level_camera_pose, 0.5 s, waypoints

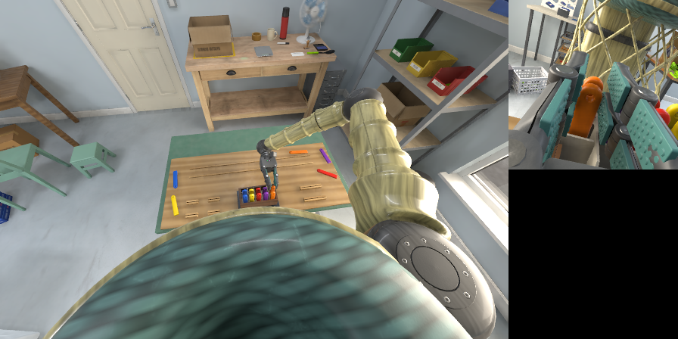R 87 710 386, 14 -1 -99, -99 -4 -14, 21. Base. Head -15 57. Camera 855, 0 83 55, 100 0 0
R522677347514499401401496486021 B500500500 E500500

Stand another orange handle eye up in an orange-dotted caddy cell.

R522678347514500401401496486000
